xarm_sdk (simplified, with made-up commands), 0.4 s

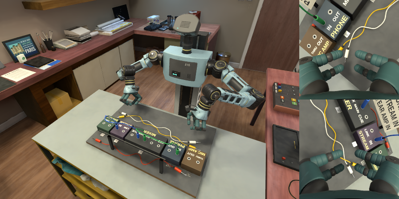R 503 -180 122, 43 28 -86, 85 -43 30, 22, tips 19 -19 110, 19 19 109, -19 19 109, -19 -19 109. L 510 205 114, 32 -21 -92, -79 -60 -14, 22, tips 19 19 109, 19 -19 109, -19 -19 109, -19 19 110. Base. Camera 1132 319 777, -68 -40 -61, -48 88 -4
right.set_servo_cartesian([502.8, -179.7, 121.5, 161.0, -24.9, 71.7])
right.set_gripper_position(165)
right.move_thumb(18.6, -19.1, 109.5)
right.move_index(18.6, 18.8, 109.3)
right.move_middle(-18.6, 19.4, 109.4)
right.move_ring(-18.6, -18.9, 109.4)
left.set_servo_cartesian([510.1, 205.2, 113.6, -171.5, -21.1, -55.7])
left.set_gripper_position(170)
left.move_thumb(18.6, 19.1, 109.5)
left.move_index(18.6, -19.4, 109.3)
left.move_middle(-18.6, -19.2, 109.5)
left.move_ring(-18.6, 19.3, 109.5)
base.move(0.0, 0.0, 0.0)

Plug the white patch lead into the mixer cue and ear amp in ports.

right.set_servo_cartesian([481.4, -243.7, 96.2, 175.4, -4.9, 85.9])
right.set_gripper_position(166)
right.move_thumb(18.6, -19.8, 109.6)
right.move_index(18.6, 18.7, 109.4)
right.move_middle(-18.6, 19.7, 109.2)
right.move_ring(-18.6, -19.4, 109.3)
left.set_servo_cartesian([502.1, 209.0, 91.5, -179.3, -1.7, -64.5])
left.set_gripper_position(169)
left.move_thumb(18.6, 19.6, 109.7)
left.move_index(18.6, -19.3, 109.3)
left.move_middle(-18.6, -19.5, 109.4)
left.move_ring(-18.6, 19.8, 109.4)
base.move(0.0, 0.1, 0.0)
